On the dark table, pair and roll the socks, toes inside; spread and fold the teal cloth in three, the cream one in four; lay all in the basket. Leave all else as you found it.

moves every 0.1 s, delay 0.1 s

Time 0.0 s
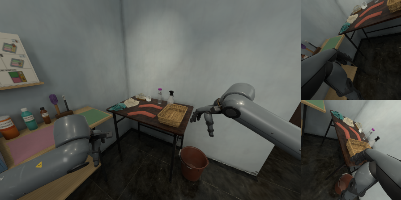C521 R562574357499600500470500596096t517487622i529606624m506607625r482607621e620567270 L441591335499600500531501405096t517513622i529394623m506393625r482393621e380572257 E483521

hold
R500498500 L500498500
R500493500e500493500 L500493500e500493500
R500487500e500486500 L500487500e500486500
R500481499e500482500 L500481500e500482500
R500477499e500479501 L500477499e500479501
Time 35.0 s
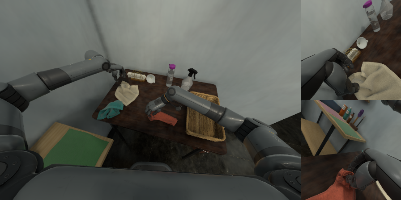C552 R501649337472596493407472476004t517540622i525559624m506559624r487555621e594593283 L442619394500600500444500417041t517482624i526424625m506424625r485424621e390557295 E503553

R511504504497505511500
R509503503498503506500
R506502502500502501500
R504500501501501496500t500503499i500496499m500498499r500501500
R503500500501500493500t500496501i500499500m500501500r500505500
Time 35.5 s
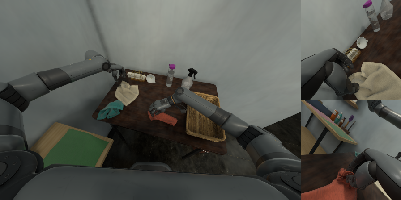C552 R506650338465593493408464482004t517540622i525560624m506559624r487555621e596595279 L442619394500600500444500417041t517482624i526424625m506424625r485424621e390557295 E503553

R502499501502500492500t500490501i500505500m500505500r499509500
R502499501502500491500t500492501i500503500m500503500r499506500
R502499501501500491500t500489501i501508501m500507501r499509500
R502500501501500491500t500496501i500503501m500503501r500503500e502490508
R502500501502500491500t500493500i501507500m500507500r499507500
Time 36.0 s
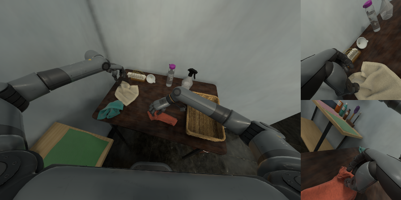C552 R507650339480598496404480482023t517527624i525566625m506566625r486567621e597590283 L442619394500600500444500417041t517482624i526424625m506424625r485424621e390557295 E503553

R504500502502500490500t500499500i500501500m500502500r500501500
R506499502502500489500t500494500i501506500m500506500r499506500
R506497502502500489500t500498500i500502500m500501500r500502500
R504493502502500489500t500494500i501505500m500505500r500505500
R501488500502500489500t500499500i500501500m500501500r500501500
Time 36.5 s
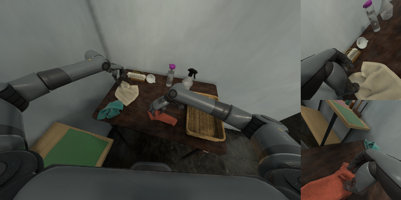C552 R510649340499600500402499481032t517523624i526571625m506571625r485572621e597587286 L442619394500600500444500417041t517482624i526424625m506424625r485424621e390557295 E503553

R498482500502500490500t500495500i500505500m500505500r500505500
R496478498502500491500t500498500i500502500m500502500r500502500
R496478498502500493500t500495500i500504500m500504500r500504500
R496483499501500495500i500503500r500503500
R498490500500500497500
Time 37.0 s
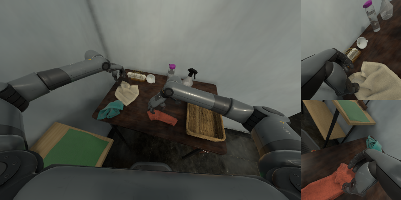C552 R509638340516599504403516482044t517516624i526577625m506577625r485577621e595580292 L442619394500600500444500417041t517482624i526424625m506424625r485424621e390557295 E503553

hold
hold
hold
R501503499499499504500t500501500i500499500r500499500
R502506498499498507500m500499500r500498500
R503507499499498509500t500506499i500497499m500498499
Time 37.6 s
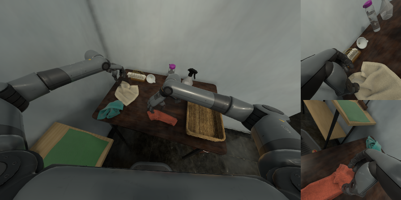C552 R509638339515599503403515481046t517516624i526578625m506578625r485578621e596580292 L442619394500600500444500417041t517482624i526424625m506424625r485424621e390557295 E503553

R504508499498498511500t500503500i500498500m500497500r500498500
R504509499497498511500t500503500i500498500m500499500r500498500
R504510498497498511500t500506500i500496500m500498500r500497500
R504514498497498513500t500499500i500499500m500499500
R504517498497498514500t500503500i500498500m500497500r500498500
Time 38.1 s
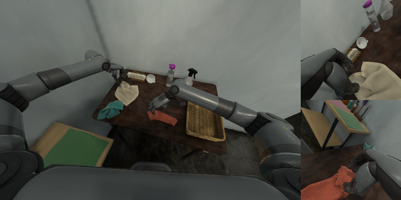C552 R511643338493600498403492476036t517522623i526573625m506575625r485574621e599586285 L442619394500600500444500417041t517482624i526424625m506424625r485424621e390557295 E503553

R503517499498498510500t500499500m500498500
R502515499498499504500
R500511499499500501500
R500508499r500498500
R500505500t500504500i500498500m500498500r501494500
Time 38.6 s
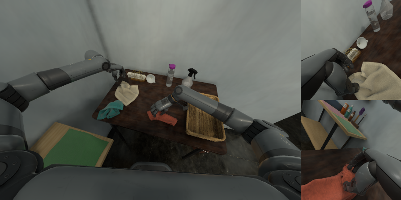C553 R511651338480598495405479475035t517521623i526572625m506573625r485573621e597590282 L442619394500600500444500417041t517482624i526424625m506424625r485424621e390557294 E503553

R500502500500500501500t500501500r500498500
R499500500t500501500i500499500m500499500r500496500
R498500499500500501500t500505499i500497499m500498499r500496500
R498500499499500502500t500504500i500496500m500496500r500498500
R498500499499500503500i500498500m500499500r500498500
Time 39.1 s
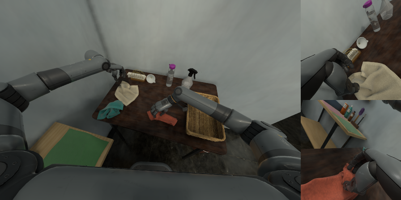C552 R511652338479598495406478475030t517524623i526570624m506571624r486567621e597591282 L442619394500600500444500417041t517482624i526424625m506424625r485424621e390557295 E503553

R498500499500500503500t500506499i500496500m500498500r500498500
R497500500500500502500t501512497i499493499m500496499r500496500e499499501
R497500500499500502500
R498501499499500503500t501508498i500495499m500496499r500497500
R498501499499500503500i500497499m500497499r500497500
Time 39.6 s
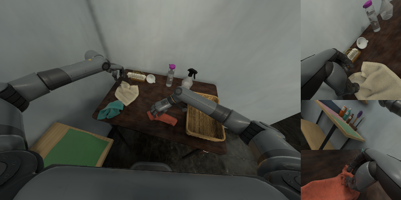C552 R509652337474596493407473475011t518536621i525562624m506565624r486563621e596592282 L442619394500600500444500417041t517482624i526424625m506424625r485424621e390557295 E503553

R498500499499500502500t500503500m500497500
R498500499500500502500i500498500r500498500
R498500500500500502500t500502500i500498500m500498500r500498500
R499500500t500503500i500497500m500498500r500498500
Rt500503499i500497499m500497499r500498500
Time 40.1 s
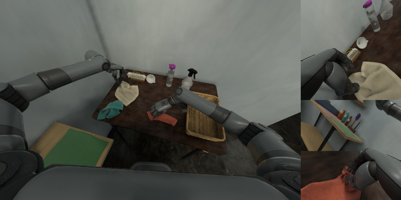C552 R508653337470595492408469476004t518540621i525559623m506561623r486559621e596593281 L442619394500600500444500417041t517482624i526424625m506424625r485424621e390557295 E503553

R498497499500499499500t500504499i500496499m500497500r500498500
R496493499501498496500r500498500
R492486498502497493500m500498500
R489481498503497491500t500504499i500496499r500498500
R489482498503497490500
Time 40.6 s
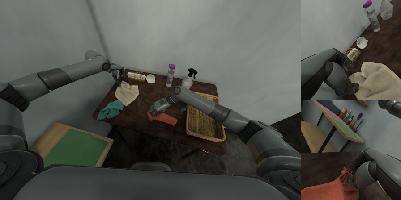C552 R506649336475597493407474473001t518541621i525558623m506559624r487557621e595591283 L442619394500600500444500417041t517482624i526424625m506424625r485424621e390557295 E503553

R491485498502497492500t500505499i500496499m500498500
R495491498501498496500i500495499r500499500
hold
R500499500t501506498i500494499m500497499r500498500
hold
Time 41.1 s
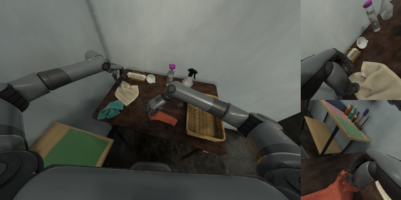C552 R503643336487599495406486468000t517541622i524557624m506558624r487555621e594587288 L442619394500600500444500417041t517482624i526424625m506424625r485424621e390557295 E503553

Rt501507498m500497499
Ri500494498r500499500
R500500500500500501500m500497499
R499501500499500503500t501508497r500499500
R498501499498500506500
R497501499497500510500
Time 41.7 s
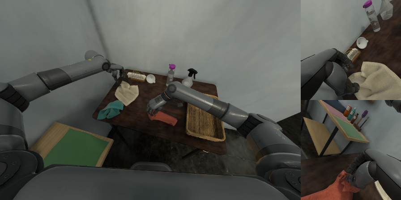C552 R502643336483598494407482468000t517541622i524557624m506556624r487552621e594588288 L442619394500600500444500417041t517482624i526424625m506424625r485424621e390557295 E503553

R495501499495500514500
R494501499495500516500
R495503498495500516500
R497505499495500513500
R500506500496501510500
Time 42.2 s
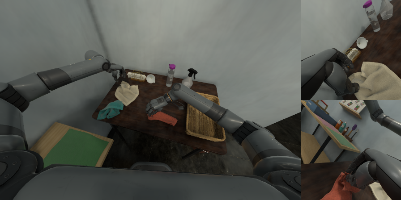C552 R499644335458590486415456471000t517541622i524557624m506556624r487552621e592594283 L442619394500600500444500417041t517482624i526424625m506424625r485424621e390557295 E503553

R503507501498502506500
R507508502499502503500e502502497
R509507503500503501500
R511506504501504499500
R512504504500504498500
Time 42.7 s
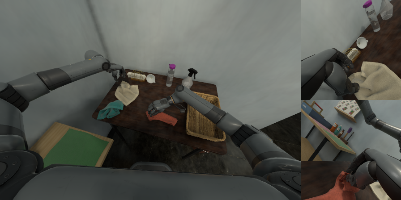C553 R502647336450585486418448476000t517541622i524557624m506556624r487552621e591597281 L442619394500600500444500417041t517482624i526424625m506424625r485424621e390557295 E503553

R512504504500504499500
R510504504500503499500
R506502503500502499500
R503500501
hold
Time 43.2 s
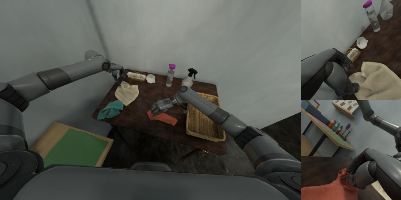C553 R507649338451586489416450481000t517541622i524557624m506556624r487552621e594597279 L442619394500600500444500417041t517482624i526424625m506424625r485424621e390557294 E503553

R500500500
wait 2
R500501500
R500502500500500501500
R501503500500501502500
R502503500500501502500
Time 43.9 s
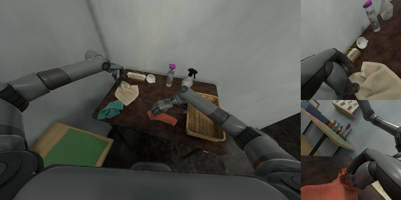C552 R507650338451586489416449481000t517541622i524557624m506556624r487552621e594597279 L442619394500600500444500417041t517482624i526424625m506424625r485424621e390557295 E503553

R504503500500501501500
R505502500500502498500t501506498
R505501500501503495500t500505498i500495498
R504499500502502491500t500504499i500496499m500498500
R503498500502501487500t500499500i500499499m500501500r500504500
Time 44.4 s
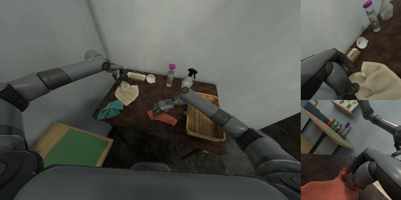C553 R509651338452587491414451483000t517541622i524557624m506556624r487552621e595597277 L442619394500600500444500417041t517482624i526424625m506424625r485424621e390557294 E503553

R502497501503501485500t500492501i500505500m500506500r499508499
R502497501503501485500t500490501i501507500m500507500r499511500e508482509
R502497500503501485500
R502498500502501486500t500492501i501506501m500506501r499508500
R502499500502501488500i500505500
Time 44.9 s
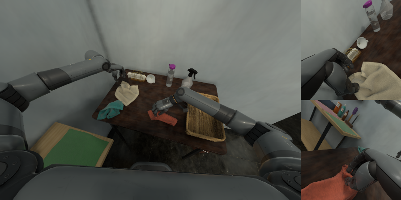C552 R511650339477597496404477483015t517532623i525563624m506563624r486563621e599590281 L442619394500600500444500417041t517482624i526424625m506424625r485424621e390557295 E503553

R503499500502501488500t500494500i501506500m500506500r499506500
R503499500502501488500i500504500m500503500
R503499501502500489500t500495500i500505500m500505500r500505500
R503497501502500489500t500496500
R501493500502500489500t500495500i500504500m500505500r500504500
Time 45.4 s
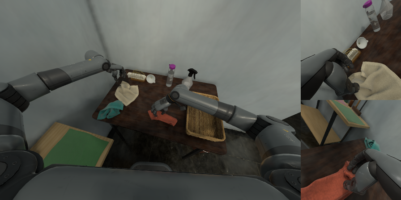C552 R514650339502600500401502484032t517523623i526571624m506571625r485571621e599584286 L442620394500600500444500417041t517482624i526424625m506424625r485424621e390557295 E503553

R499486500502500490500t500496500i500504500r500504500
R496480499501500491500t500495500i500505500m500504500r500505500
R495478499501500493500t500496500m500504500
R495480499501500495500t500496500i500503500m500504500r500503500
R497486499500500497500i500502500r500502500
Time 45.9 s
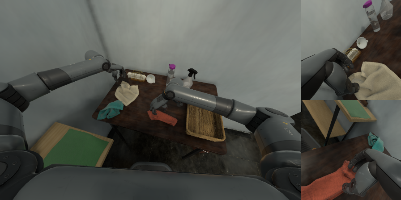C552 R513642339518598503403518485044t517517623i526577625m506577625r485577621e598580290 L442620394500600500444500417041t517482624i526424625m506424625r485424621e390557295 E503553

hold
hold
hold
R499500500
R497501500500499499500
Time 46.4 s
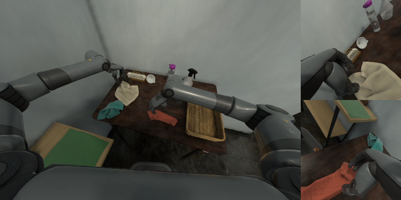C552 R512638339520598503403520485048t517515623i526579624m506579625r485579621e597578292 L442620394500600500444500417041t517482624i526424625m506424625r485424621e390557295 E503553

R494503499500498498500t500499500i500501500r500501500
R488507499501497498500
R483510499501496497500m500501500
R480512499501496496500
R480513499501495496500
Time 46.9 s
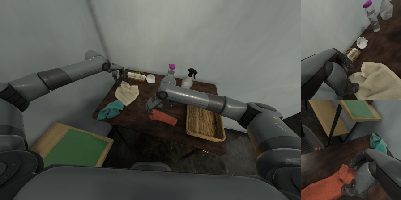C552 R506642339524597505405525480049t517514623i527579624m506580625r484580621e592580295 L442620394500600500444500417041t517482624i526424625m506424625r485424621e390557295 E503553

R483515499501496497500
R489516499501497498500t500499500i500501500r500501500
R495516499
R499515500
R501514500
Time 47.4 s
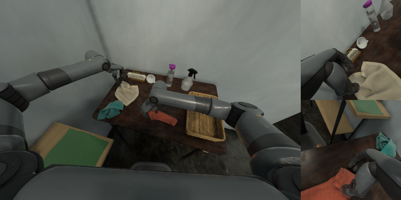C552 R500650338528596507408529475050t517513623i527580624m506580625r484580621e583583298 L442620394500600500444500417041t517482624i526424625m506424625r485424621e390557295 E503553

R501511500t500501500i500499500r500499500
R500506500
R501502500500500499500t500503500i500497500m500498500r500497500
R502501500500500498500t500504500i500499500r501494500
R502501500501500498500t500508499i500497500m500497499
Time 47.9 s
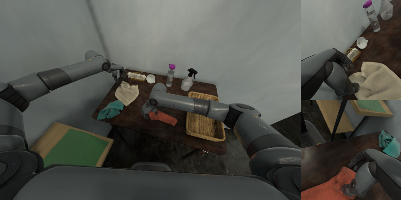C552 R501654339529595507408530475048t517515624i526578624m506579625r485578621e582585298 L442619394500600500444500417041t517482624i526424625m506424625r485424621e390557295 E503553

R502501500501500497500t501511499i500494500m500496499r500496500
R503502501501500496500t501512498i499492499m500495499r500497500
R502501501501500497500t501510498i499493499m500495499r500496500
R502501500501500497500t500508499i500494500m500495500r500495500e499495504
R502500500501500497500t500506499i500496500m500496500r500496500e499495504
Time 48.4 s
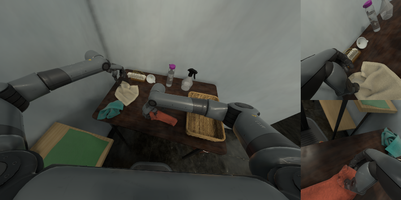C552 R502655339534594509410535476026t518529621i526570624m506573623r485571621e581584298 L442620394500600500444500417041t517482624i526424625m506424625r485424621e390557295 E503553

R502500501501500497500t500505500i500496500m500496500r500496500
R502500500501500497500t500505499i500496499m500496499r500496500
R502500501501500497500i500496500m500496500r500496500
R502500501501500497500t500504499i500496499m500496500r500496500
R502501501501500496500
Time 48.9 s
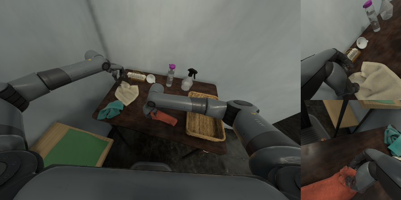C552 R503655339540591511412541477013t517536621i525564624m506566624r486564621e580583300 L442619394500600500444500417041t517482624i526424625m506424625r485424621e390557295 E503553

R502501500501500496500t500504500i500497500m500497500r500497500
R502500500501500497500i500497500
R502500500501500497500t501504500i500496500m500497500r500498500
R502501500500500497500t501505499i500495499m500497500r500497500
R502501500500500497500t501506498m500497499r500497500
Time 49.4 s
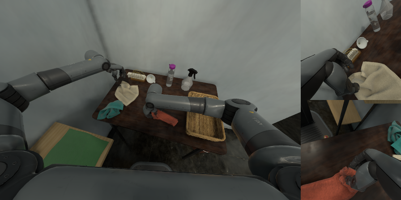C552 R504655339546588512415547477009t517537622i525561624m506563624r486561621e579582301 L442619394500600500444500417041t517482624i526424625m506424625r485424621e390557295 E503553

R501500500501500498500i500495499m500497499r500497500
R501500501501500499500t501506498
hold
R502498500499501503500m500497500r500499500
R503495499498502507500
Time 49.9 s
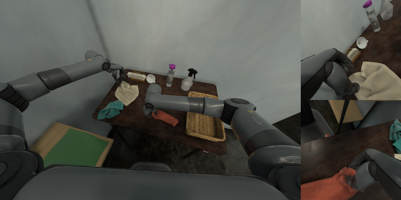C552 R505655340547587513416549478007t517537622i525561624m506561624r486558621e578582301 L442619394500600500444500417041t517482624i526424625m506424625r485424621e390557295 E503553

R504493499498502509500t501507498i500495498
R505492500498503511500m500497499r500499500
R505491500497503512500
R505491499497503512500
R504490499497504514500
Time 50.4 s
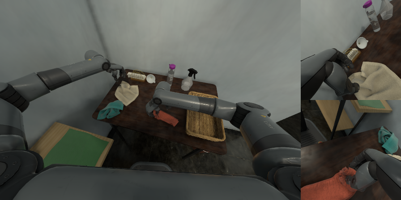C552 R507650339527596506406528481007t517538622i525561624m506561624r487557621e589582296 L442619394500600500444500417041t517482624i526424625m506424625r485424621e390557295 E503553

R505490499497504515500
R504493500498503509500
R502498500499501503500
hold
hold
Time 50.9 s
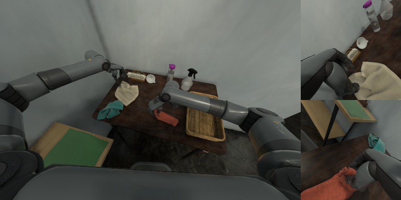C552 R508648339513599502402514484007t517538622i525561624m506561624r487557621e594583291 L442619394500600500444500417041t517482624i526424625m506424625r485424621e390557295 E503553

hold
R502500499500501502500
R504500499500503505500
R507500498499506509500
R509500498498509512500
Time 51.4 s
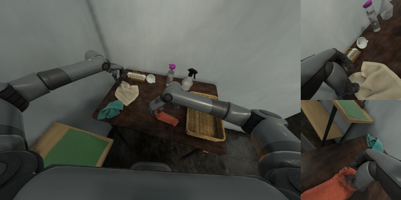C553 R509648338506600501401506489007t517538622i525561624m506561624r487557621e598584288 L442619394500600500444500417041t517482624i526424625m506424625r485424621e390557294 E503553

R510501498499509513500
R509501498500508513500
R508501497500508513500
R508501497500508513500
R508502497500507513500
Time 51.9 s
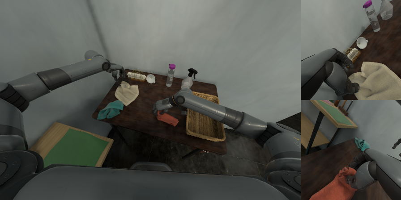C552 R513648337484599501401484504006t517538622i525560624m506561624r487557621e605586278 L442619394500600500444500417041t517482624i526424625m506424625r485424621e390557295 E503553

R508502497501507513500
R509502498502507513500
R508502497502507511500
R507502498501506507500
R505501498500504502500t501505499i500495499
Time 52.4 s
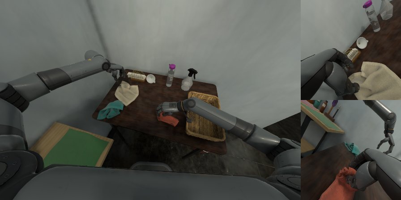C552 R517649336462592507409461516006t517538621i525560624m506561624r487557621e610590264 L442619394500600500444500417041t517482624i526424625m506424625r485424621e390557295 E503553

R504500498499501497500t501503499i500497499m500498499
R503500499499500494500
R502500499499500493500t501500500i500499500m500499500r500502500e503490508
R502499499498500493500t500495501i500502500m500502500r500505500
R502499499498500493500t500489502i501507501m500507500r499509500
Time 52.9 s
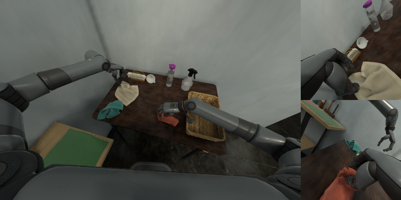C552 R519649335471596506406471518010t517536622i525561624m506561625r486559621e612586266 L442619394500600500444500417041t517482624i526424625m506424625r485424621e390557295 E503553

R503500499499500493500t500493502i500504501m500504500r499506500
R503499499499500493500t500490501i501507501m500507501r499509500
R502499499498500493500t500497500i500502500m500502500r500503500
R503500499498500492500t500493500i501506500m500506500r499507500
R504500499499500491500t500499500i500501500m500501500r500501500
